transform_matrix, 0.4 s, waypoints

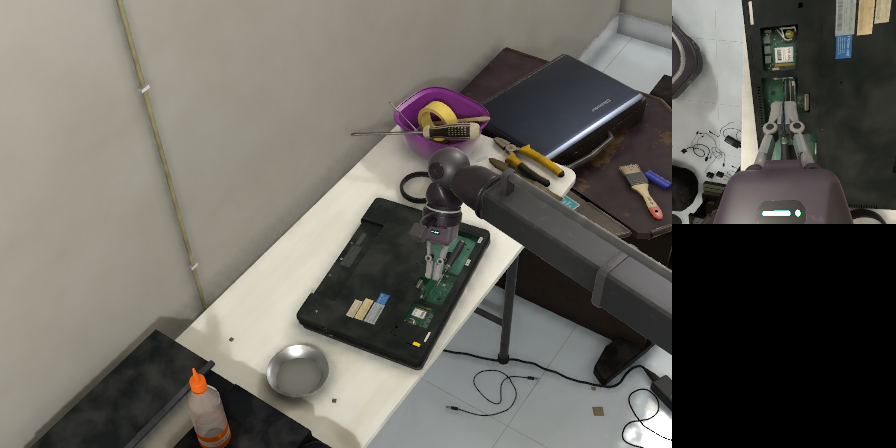R 716 523 62, -41 23 -88, 59 81 -7, 1. Camera -341 764 1292, 70 -5 -71, -14 -99 -7
matrix: -0.697 0.586 -0.413 0.716 0.545 0.807 0.227 0.523 0.466 -0.067 -0.882 0.062; gripper: 0.001

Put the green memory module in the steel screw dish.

matrix: -0.697 0.586 -0.413 0.717 0.544 0.808 0.228 0.523 0.467 -0.066 -0.882 0.085; gripper: 0.000
